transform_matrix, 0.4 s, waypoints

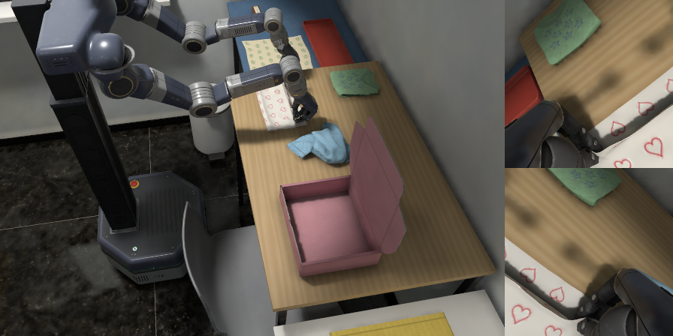R 634 -132 884, -33 0 -94, 94 2 -33, 0, tips 16 42 124, 25 48 125, 6 47 126, -10 43 56, -22 42 51. L 635 110 883, -33 1 -95, -94 5 33, 0, tips 14 -44 124, 24 -47 125, 7 -51 127, -10 -43 56, -22 -42 51. Base. Camera 296 -1223 1996, 10 62 -78, 98 -17 -1
right matrix: -0.022 0.945 -0.327 0.634 1.000 0.024 0.001 -0.132 0.009 -0.327 -0.945 0.884; gripper: 0.000; thumb: 0.016 0.042 0.124; index: 0.025 0.048 0.125; middle: 0.006 0.047 0.126; ring: -0.010 0.043 0.056; little: -0.022 0.042 0.051
left matrix: -0.048 -0.944 -0.326 0.635 -0.999 0.047 0.010 0.110 0.006 0.326 -0.945 0.883; gripper: 0.000; thumb: 0.014 -0.044 0.124; index: 0.024 -0.047 0.125; middle: 0.007 -0.051 0.127; ring: -0.010 -0.043 0.056; little: -0.022 -0.042 0.051
base: 0.000 0.000 0.000

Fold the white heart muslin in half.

right matrix: 0.016 0.888 -0.459 0.637 1.000 -0.011 0.013 -0.133 0.006 -0.460 -0.888 0.883; thumb: 0.022 0.082 0.099; index: 0.016 0.028 0.114; middle: 0.003 0.026 0.111; little: -0.021 0.041 0.051
left matrix: 0.009 -0.888 -0.459 0.638 -1.000 -0.009 -0.002 0.111 -0.002 0.459 -0.888 0.883; thumb: 0.021 -0.084 0.099; index: 0.016 -0.027 0.114; middle: 0.003 -0.029 0.111; ring: -0.010 -0.044 0.056; little: -0.021 -0.041 0.052
